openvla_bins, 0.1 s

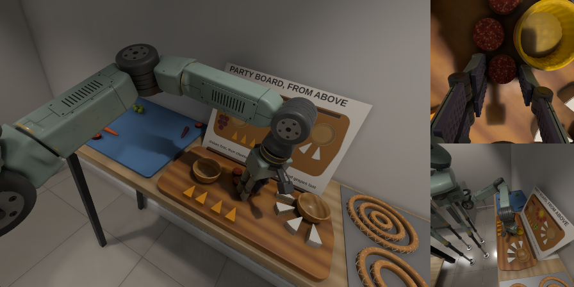R 97 125 526, -19 68 71, 93 -11 36, 36. Base. Camera 435, 16 -80 -58

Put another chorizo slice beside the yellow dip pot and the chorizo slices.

128 127 127 128 128 128 95 128 128 128
